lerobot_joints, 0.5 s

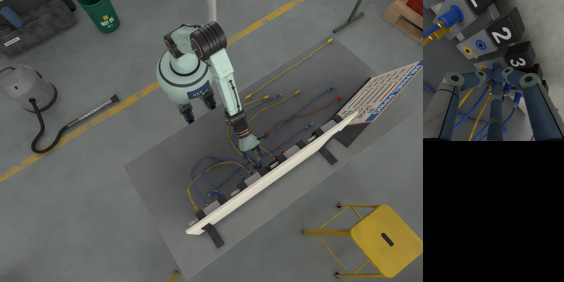R joints -1 39 115 9 -37 56, 648 -11 967, 85 -8 -52, 18 -89 42, 5, tips 0 -9 144, 6 3 143, -9 12 146. Torso joints 313. Base. Camera 844 -285 2083, -35 13 -93, 54 84 -8
{"j1.pos": -1.1, "j2.pos": 38.7, "j3.pos": 115.1, "j4.pos": 9.1, "j5.pos": -37.2, "j6.pos": 56.1, "grip.pos": 3, "thumb_x.pos": 0.0, "thumb_y.pos": -9.3, "thumb_z.pos": 144.3, "index_x.pos": 5.7, "index_y.pos": 3.0, "index_z.pos": 143.1, "middle_x.pos": -9.0, "middle_y.pos": 12.0, "middle_z.pos": 146.2, "t1.pos": 313.3, "forward.pos": 0.0, "left.pos": 0.0, "turn_left.pos": 0.0}

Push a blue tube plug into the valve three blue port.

{"j1.pos": -1.1, "j2.pos": 39.1, "j3.pos": 114.4, "j4.pos": 9.2, "j5.pos": -36.9, "j6.pos": 56.0, "grip.pos": 0, "thumb_x.pos": 0.0, "thumb_y.pos": -5.0, "thumb_z.pos": 142.8, "index_x.pos": 3.0, "index_y.pos": 1.2, "index_z.pos": 141.4, "middle_x.pos": -2.3, "middle_y.pos": 1.3, "middle_z.pos": 141.1, "t1.pos": 313.3, "forward.pos": 0.2, "left.pos": 0.0, "turn_left.pos": 0.0}
